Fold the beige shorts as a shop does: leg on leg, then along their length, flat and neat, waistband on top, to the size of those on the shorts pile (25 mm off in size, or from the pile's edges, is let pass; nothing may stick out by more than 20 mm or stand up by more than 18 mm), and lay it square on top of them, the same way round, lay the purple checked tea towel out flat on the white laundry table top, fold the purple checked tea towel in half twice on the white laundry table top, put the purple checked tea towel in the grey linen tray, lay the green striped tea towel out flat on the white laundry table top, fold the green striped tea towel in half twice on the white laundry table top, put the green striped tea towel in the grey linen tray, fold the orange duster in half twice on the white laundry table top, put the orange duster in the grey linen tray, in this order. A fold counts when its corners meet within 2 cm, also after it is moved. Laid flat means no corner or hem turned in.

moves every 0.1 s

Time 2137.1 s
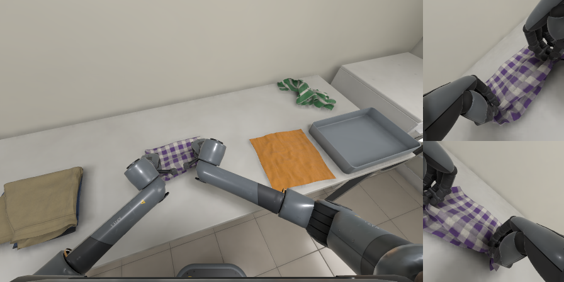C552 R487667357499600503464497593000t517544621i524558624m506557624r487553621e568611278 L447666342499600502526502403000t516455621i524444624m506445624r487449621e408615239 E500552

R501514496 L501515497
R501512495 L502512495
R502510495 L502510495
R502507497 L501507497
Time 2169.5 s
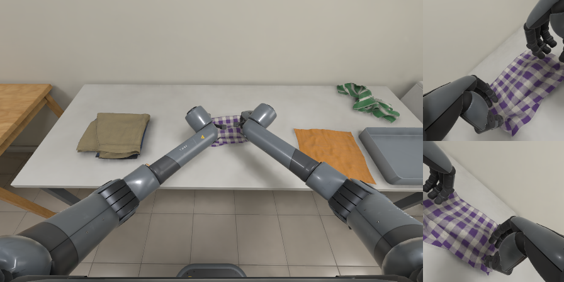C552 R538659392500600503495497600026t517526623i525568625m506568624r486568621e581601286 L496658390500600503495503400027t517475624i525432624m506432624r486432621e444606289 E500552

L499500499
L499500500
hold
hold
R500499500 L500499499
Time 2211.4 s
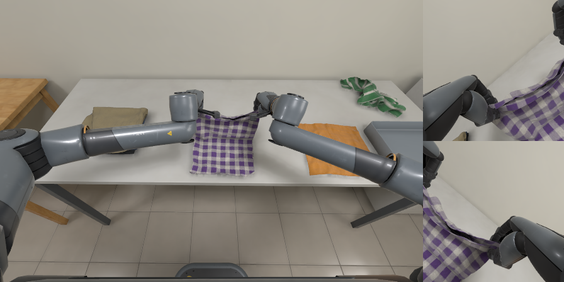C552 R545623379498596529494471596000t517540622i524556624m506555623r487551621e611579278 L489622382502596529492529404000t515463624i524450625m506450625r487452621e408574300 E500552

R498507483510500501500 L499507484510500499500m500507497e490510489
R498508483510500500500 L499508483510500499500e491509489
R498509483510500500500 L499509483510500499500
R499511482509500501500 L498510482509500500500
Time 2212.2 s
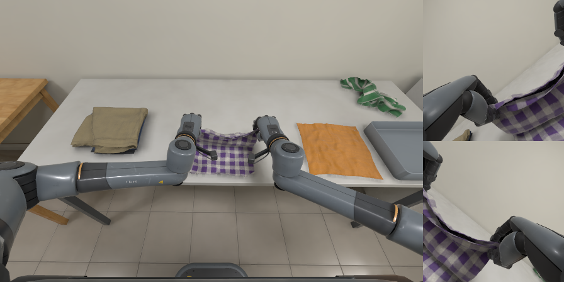C552 R543631363497584555495445583000t517540622i524556624m506555623r487551621e613592258 L488631367504584555494555417000t515463624i524450625m506450625r487452621e402585289 E500552

R498514482509500501500e496514478 L500514482509501500500
R498514484508500500500 L500514484508501499500
R498515485506500500500 L499515485506500499500
R497516486505499500500 L499516486505500500500
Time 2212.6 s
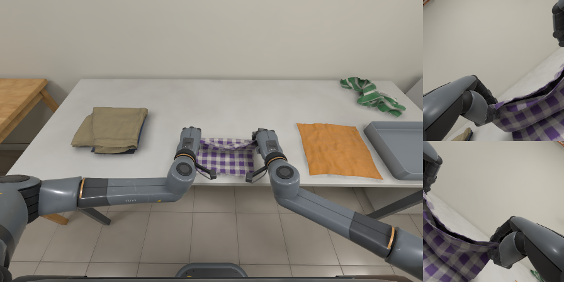C552 R542637357496577564495436577000t517540622i524556624m506555623r487551621e611598249 L488637360505577564494564423000t515463624i524450625m506450625r487452621e401590284 E500552

R497517487505499500500 L500516486505500500500
R497517488505500501500 L500517487505500499500
R498516489504500501500 L500516489504500499500e504507497
R498514491503500500500 L500514492503500500500
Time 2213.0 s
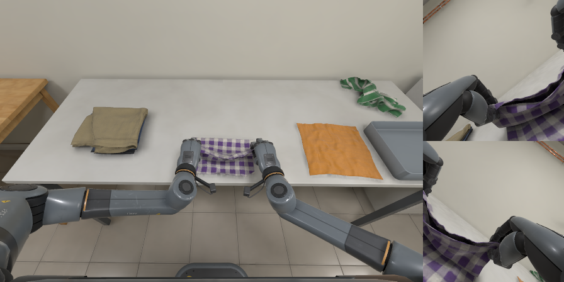C552 R541644352495572569495431572000t517540622i524556624m506556623r487551621e609601245 L488644355506572569495569428000t515463624i524451625m506450625r487452621e402594282 E500552

R498511494502500500500 L500510494502500500500
R499508496502500500500 L500508495502500500500
hold
R500501499
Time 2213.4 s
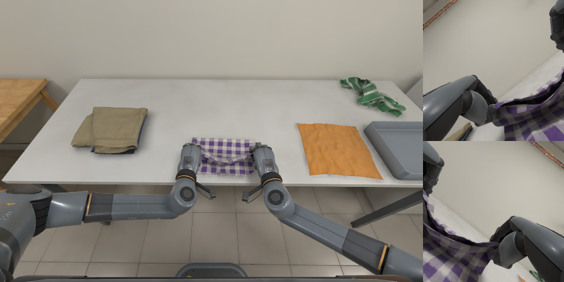C552 R540647350496571571495429570000t517540622i524556624m506556623r487551621e608602243 L488647353505571571495571430000t515463624i524451625m506450625r487452621e403596281 E500552

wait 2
L500500500
R500500499 L500501499
R500502498 L500503497
R499504496 L499505495
R498505494499500500500 L499506493499500500500
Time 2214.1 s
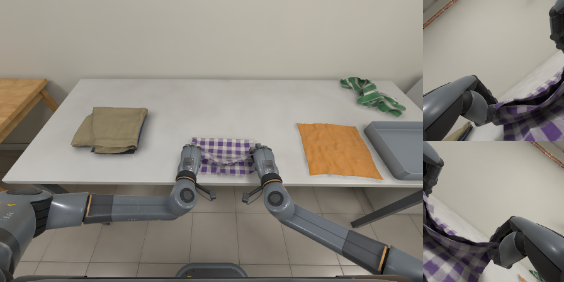C552 R540648349495571571495429570000t517541622i524556624m506556623r487551621e607602243 L487648352505571570495571429000t515463624i524451625m506450625r487452621e403596280 E500552

R498506493 L499507492
R498507494e499501500 L499508492
R498508494499501500500e499501501 L499509493
R498508495e498502499 L499508494499500500500
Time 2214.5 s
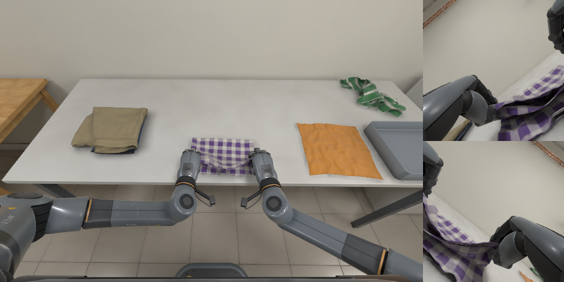C552 R539651346496572570496430572000t517541622i524556624m506556623r487551621e607603242 L487651349505571570495570429000t515463624i524451625m506450625r487452621e403598278 E500552

R497508495 L500508495
R498509494499500500500 L500508496
R498509495 L500508496499501500500
R498509496 L500509496
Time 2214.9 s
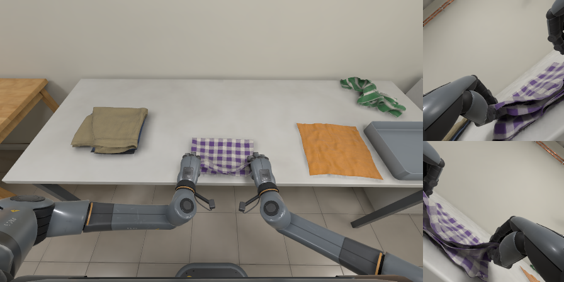C552 R538655344496572569496431572000t517541622i524556624m506556623r487551621e606604242 L487655347506572569494569428000t515463624i524451625m506450625r487452621e404599277 E500552

R498509496499500500500 L499509497499500500500
R498508496 L499507498
R498506497 L499505498
R499505498 L500504499
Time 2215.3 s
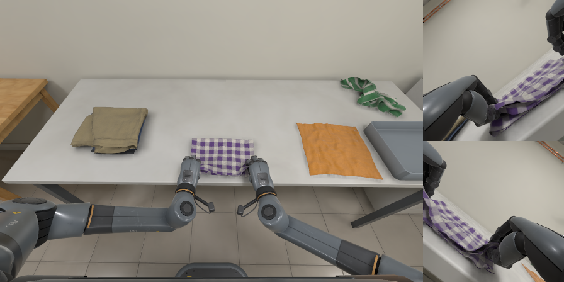C552 R537658342496573568496432573000t517541622i524556624m506556623r487551621e605605241 L487658345506573568494568427000t515463624i524451625m506450625r487452621e404600276 E500552

R499503499 L500503500499500500500
hold
R500500500
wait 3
R500501500 L500501500
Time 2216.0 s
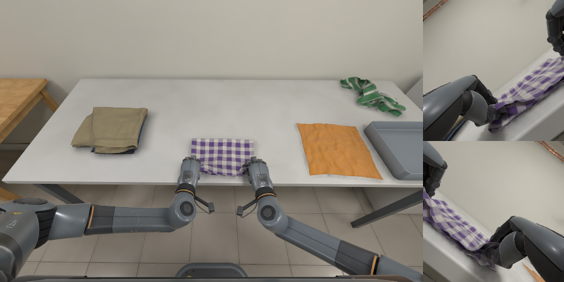C552 R537659342496573568496432573000t517540622i524556624m506556623r487551621e604606241 L487659345506573568494568427000t515463624i524451625m506450625r487452621e404600276 E500552

R500502500
L500501499
R500501500 L500501499
R500501500 L500502500
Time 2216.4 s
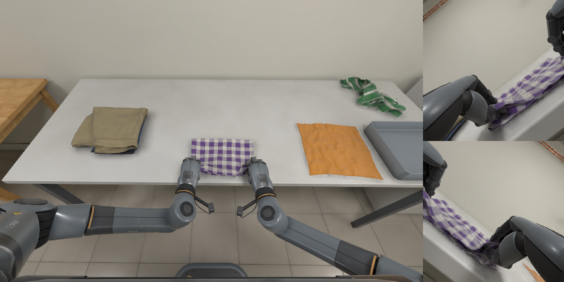C552 R537660342496573568496432573000t517540622i524556624m506556623r487551621e604606241 L487659345506573568494568427000t515463624i524451625m506450625r487452621e405600276 E500552

R500502500
L500501500
R500501500
R500502500 L501501499
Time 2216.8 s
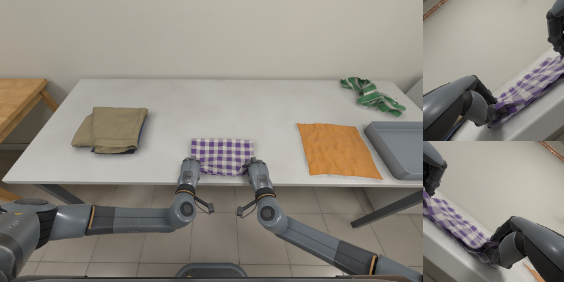C552 R537661342496573568496432573000t517540622i524556624m506556623r487551621e604606241 L487660345506573568494568427000t515463624i524451625m506450625r487452621e405601276 E500552

L501502500
R500501500 L500502500
R500502500
L500501500
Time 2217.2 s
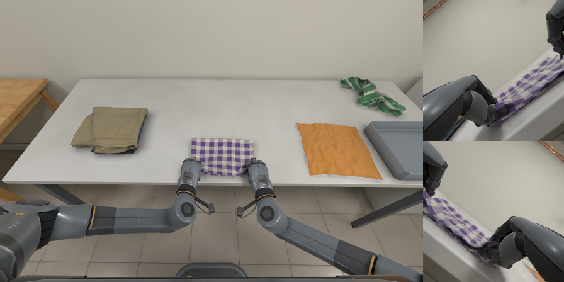C552 R537662342496573568496432573000t517540622i524556624m506556623r487551621e604606241 L487661345506573568494568427000t515463624i524451625m506450625r487452621e405601276 E500552

R500501500 L500501500
R500501500 L500501500
L499502500
R500501500
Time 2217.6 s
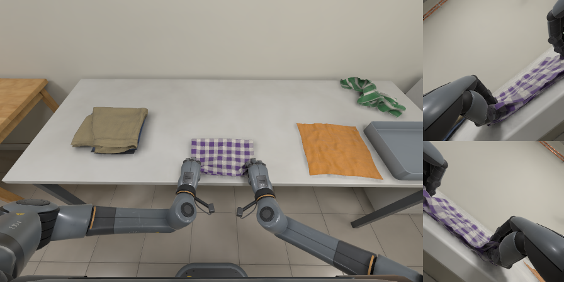C552 R537662342496573568496432573000t517540622i524556624m506556623r487551621e604606242 L487661345506573568494568427000t515463624i524450625m506450625r487452621e405601276 E500552

hold
R499501500
hold
hold
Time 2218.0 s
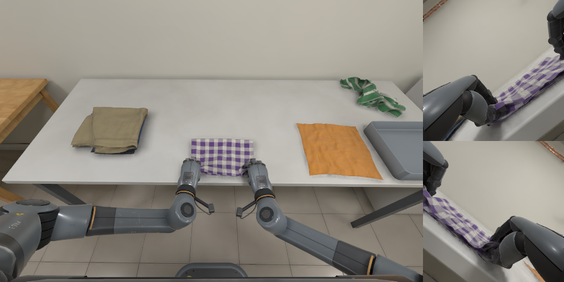C552 R537662342496573568496432573000t517541622i524556624m506556623r487551621e603607242 L487661346506573568494568427000t515463624i524450625m506450625r487452621e405601276 E500552

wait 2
R501501500
R503501499
R504501497
R505501496
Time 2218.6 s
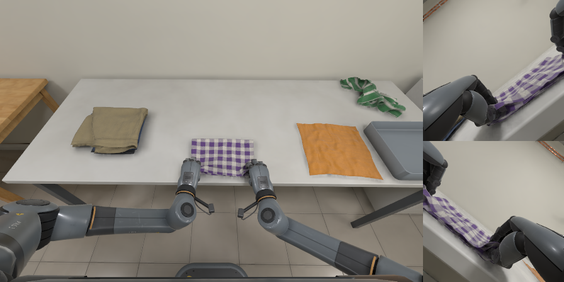C552 R538662341496573568496432573000t517541622i524557624m506556623r487551621e604606241 L487661345506573568494568427000t515463624i524450625m506450625r487452621e405601276 E500552

R506501496
R506501496499500500500
R506501496
R505501496
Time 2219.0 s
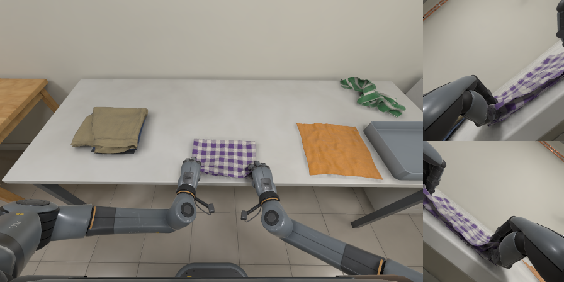C552 R540662339496573568496432573000t517541622i524557624m506556623r487551621e606604240 L487661345506573568494568427000t515463624i524450625m506450625r487452621e405601276 E500552

R505501496
R506501496i499491497
R507501496
R506501496
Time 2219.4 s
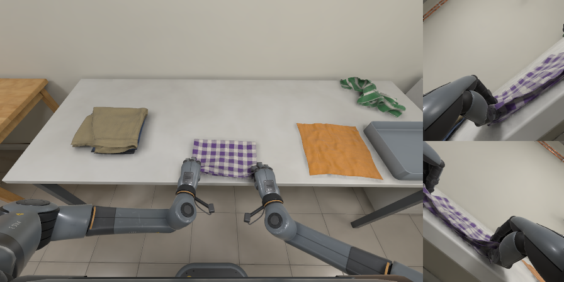C552 R543662338496573568496432573000t517541622i524557624m506556623r487551621e608603239 L487661345506573568494568427000t515463624i524450625m506450625r487452621e405601276 E500552

R505501496
R504501498m500497499
hold
hold
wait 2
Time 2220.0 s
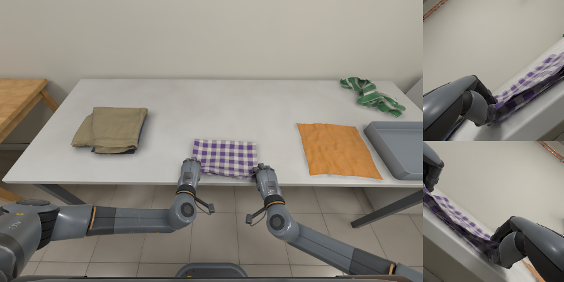C552 R544662337496573568496432573000t517541622i524556624m506556624r487551621e608602238 L487661345506573568494568427000t515463624i524450625m506450625r487452621e405601276 E500552

R500497500
R500493501
R499488504
R497485508
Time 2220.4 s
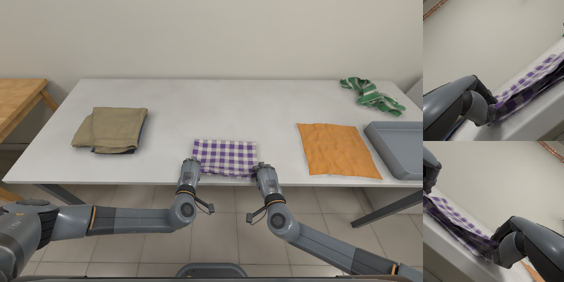C552 R544660337496574568496432573000t517541622i524556624m506556623r487551621e609601237 L487661345506573568494568427000t515463624i524450625m506450625r487452621e405601276 E500552

R495484512
R493484515
R494488513
R496493510
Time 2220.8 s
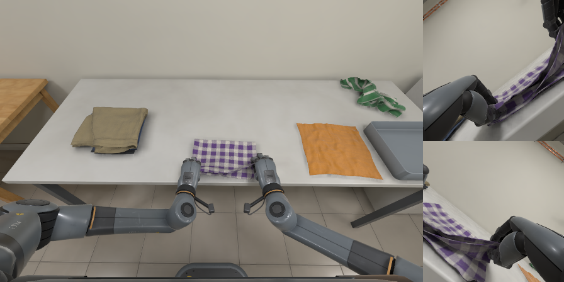C552 R541653343496574568496432574000t517541622i524556624m506556623r487551621e608602240 L487661345506573568494568427000t515463624i524450625m506450625r487452621e405601276 E500552

hold
R499500502
hold
hold
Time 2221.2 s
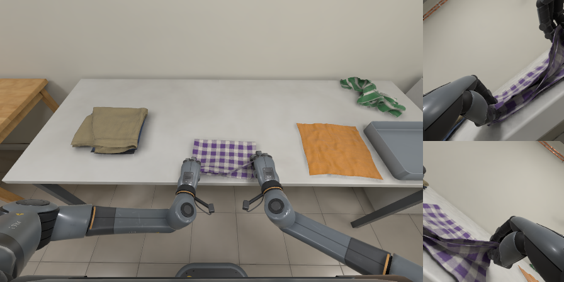C552 R541653344496574568496432573000t517541622i524556624m506556623r487551621e608602240 L487661345506573568494568427000t515463624i524450625m506450625r487452621e405601276 E500552

R498501496 L500498500
R496502492 L500494500
R495505489 L503494500
R495508487 L507496500
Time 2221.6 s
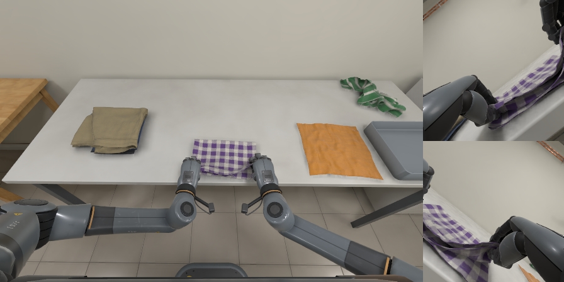C552 R540653342496573568496432573000t517541622i524556624m506556623r487551621e607603239 L487660345506574568494568427000t515463624i524451625m506450625r487452621e405601276 E500552

R495511487 L508498500
R495512489 L506500500
R497513492e498502501 L503503500
R499512494 L501505500
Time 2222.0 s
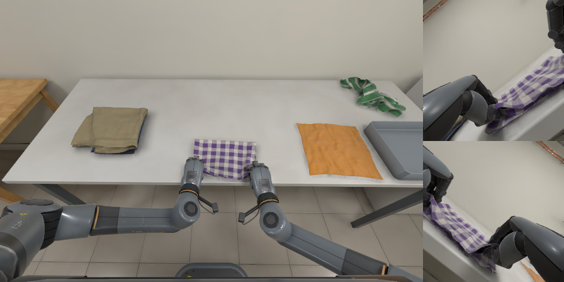C552 R537658337496573568496432573000t517541622i524556624m506556623r487551621e606604237 L490659345506573568494568427000t515463624i524451625m506450625r487452621e407602276 E500552

R499507497
hold
hold
hold
L500501500
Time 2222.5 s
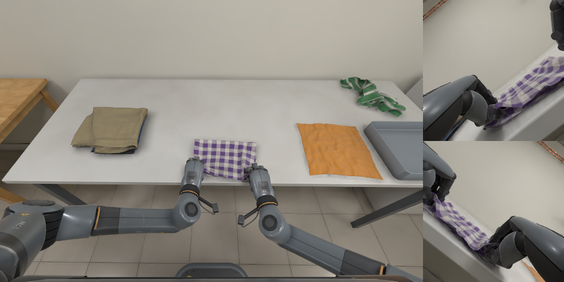C552 R537661336496573568496432573000t517541622i524556624m506555623r487551621e606605238 L490660345506573568494568427000t515463624i524451625m506450625r487452621e407602276 E500552

R500501500
L500501500
R500501500 L500501500
R500502500 L500501500
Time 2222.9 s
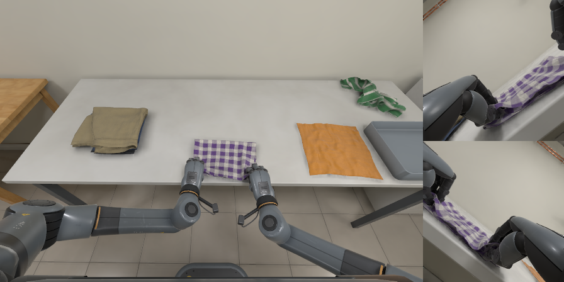C552 R537661336496573568496432573000t517541622i524556624m506555623r487551621e606605238 L490661345506573568494568427000t515463624i524451625m506450625r487452621e407603276 E500552

R500502500 L500501500
L500502500
R500501500
R500502500
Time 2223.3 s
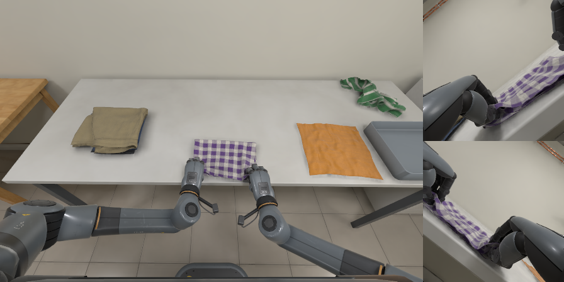C552 R537662336496573568496432573000t517541622i524556624m506555623r487551621e605605238 L490661345506573568494568427000t515463624i524450625m506450625r487452621e408603276 E500552

L500501500
R500502501
hold
R500502500
hold
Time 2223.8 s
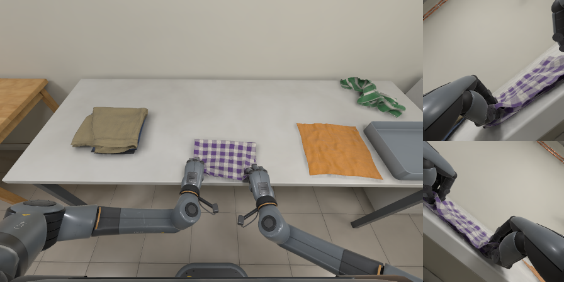C552 R537662336496573568496432573000t517541622i524556624m506556623r487551621e605605238 L490661345506573568494568427000t515463624i524450625m506450625r487452621e408603276 E500552

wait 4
R503502500
R505502500
R506501499
R507501499
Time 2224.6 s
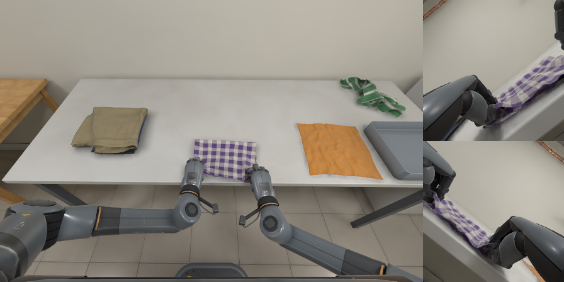C552 R539662336496573568496432573000t517541622i524556624m506556623r487551621e606604238 L490661345506573568494568427000t515463624i524450625m506450625r487452621e408603276 E500552

R507502500
R507502500
R507501500
R507501500
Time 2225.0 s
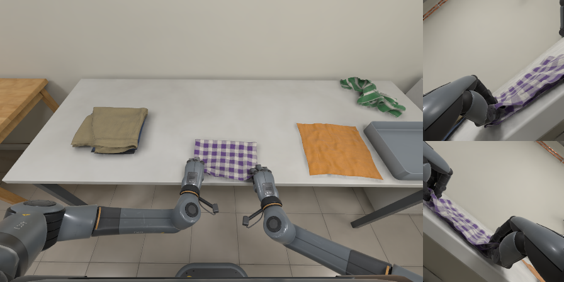C552 R541662336496573568496432573000t517541622i524556624m506556624r487551621e608603237 L490661345506573568494568427000t515463624i524450625m506450625r487452621e408603276 E500552

R507502500
R507501500
R507501500
R506501500
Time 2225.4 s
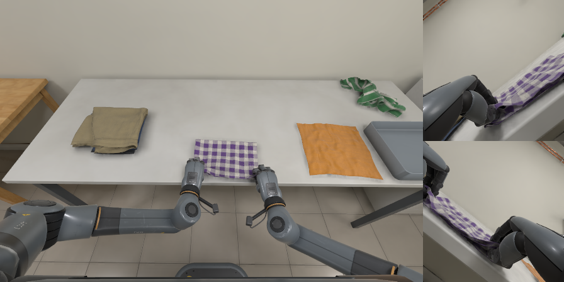C552 R544662335496573568496432573000t517541622i524556624m506556624r487551621e609601237 L490661345506573568494568427000t515463624i524450625m506450625r487452621e408603276 E500552

R506501500
R506501500
R506501500
R506501500
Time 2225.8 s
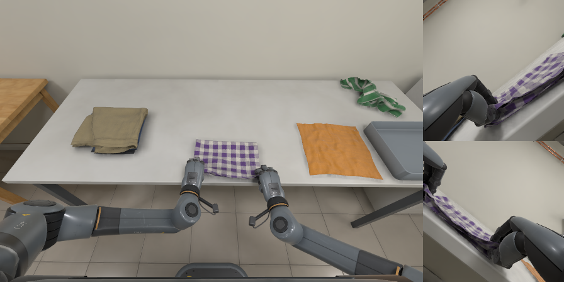C552 R546662335496573568496432573000t517541622i524556624m506556624r487551621e610600237 L490661345506573568494568427000t515463624i524450625m506450625r487452621e408603276 E500552

R504501500
hold
hold
hold
R501497500
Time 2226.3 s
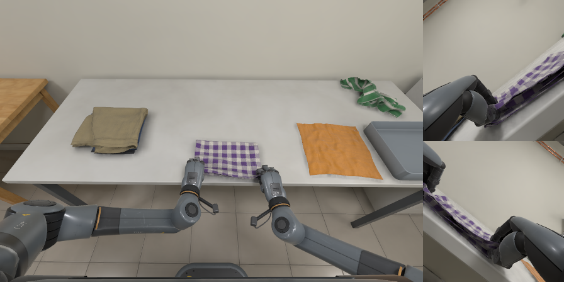C552 R547663335496573568496432573000t517541622i524556624m506556624r487551621e611600237 L490661345506573568494568427000t515463624i524450625m506450625r487452621e408603276 E500552

R500492501
R497486504
R494481509
R491478516
